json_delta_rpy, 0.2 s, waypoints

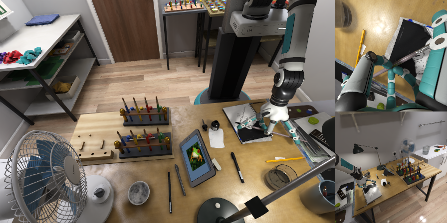R 718 -83 52, 25 -2 -97, -88 41 -24, 7, tips 0 -9 132, 110 -36 130, 6 11 134, -7 11 134, -108 -35 132. Base. Camera 1112 -471 668, -65 -7 -76, -2 100 -7

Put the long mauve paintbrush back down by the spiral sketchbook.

{"arm": {"position": {"x": -0.4, "y": 1.0, "z": -13.0}, "rotation": {"roll": -0.6, "pitch": 0.4, "yaw": 1.5}, "grip": 0.00, "thumb": {"thumb_x": 0.0, "thumb_y": 4.1, "thumb_z": -2.7}, "index": {"index_x": 1.0, "index_y": -0.4, "index_z": -1.0}, "middle": {"middle_x": -1.8, "middle_y": -4.8, "middle_z": -2.9}, "ring": {"ring_x": 2.8, "ring_y": -4.5, "ring_z": -3.9}, "little": {"little_x": -0.3, "little_y": -0.2, "little_z": -0.3}}, "base": {"forward": 0.0, "left": -0.1, "turn_left": 0.0}}
